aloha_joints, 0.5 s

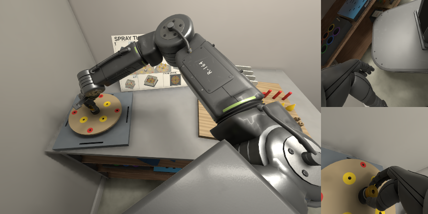R joints 102 12 -120 86 69 -42 65, 584 33 922, -1 -1 -100, 91 42 -2, 22, tips 11 22 104, 21 56 105, 6 57 105, -8 35 48, -18 35 43. L joints 13 35 -106 61 -12 -19 65, 110 258 431, -30 35 -89, -57 68 46, 81, tips 13 10 103, 18 -89 104, 3 -90 105, -11 -90 102, -24 -88 86. Torso joints 712. Base. Head -32 52. Camera 117 -37 1376, 52 -33 -79, -53 -85 0
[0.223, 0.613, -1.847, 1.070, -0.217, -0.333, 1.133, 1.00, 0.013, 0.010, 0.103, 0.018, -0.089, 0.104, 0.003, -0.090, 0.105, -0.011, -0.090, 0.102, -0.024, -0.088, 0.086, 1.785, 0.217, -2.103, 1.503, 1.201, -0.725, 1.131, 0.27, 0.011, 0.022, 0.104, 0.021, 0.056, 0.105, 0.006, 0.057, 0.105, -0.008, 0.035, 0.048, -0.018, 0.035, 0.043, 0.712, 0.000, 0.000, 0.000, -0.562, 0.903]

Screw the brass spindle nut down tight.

[0.225, 0.614, -1.849, 1.073, -0.215, -0.335, 1.132, 1.00, 0.013, 0.010, 0.103, 0.018, -0.089, 0.104, 0.003, -0.090, 0.105, -0.011, -0.090, 0.102, -0.024, -0.088, 0.086, 1.743, -0.068, -2.084, 1.244, 1.289, -1.362, 1.991, 0.09, 0.014, 0.034, 0.101, 0.019, 0.049, 0.103, 0.005, 0.049, 0.103, -0.008, 0.035, 0.048, -0.018, 0.034, 0.044, 0.712, 0.000, 0.000, 0.000, -0.561, 0.903]
